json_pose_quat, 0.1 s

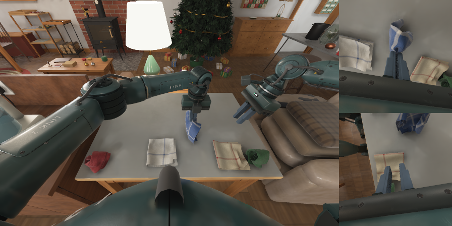R 431 -264 970, -3 34 -94, 100 9 0, 18. L 499 -105 895, 0 0 -100, 1 -100 0, 3. Base. Head 0 45. Camera 111 0 1319, 71 0 -71, 0 -100 0
{"right": {"position": [0.431, -0.264, 0.970], "rotation": [0.128, -0.665, -0.727, -0.116], "gripper": 0.018}, "left": {"position": [0.499, -0.105, 0.895], "rotation": [0.001, -1.000, -0.004, -0.001], "gripper": 0.003}, "base": [0.000, 0.000, 0.000], "head": [-0.001, 0.786]}

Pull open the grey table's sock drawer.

{"left": {"position": [0.492, -0.101, 0.927], "rotation": [0.001, -1.000, -0.004, 0.001]}}
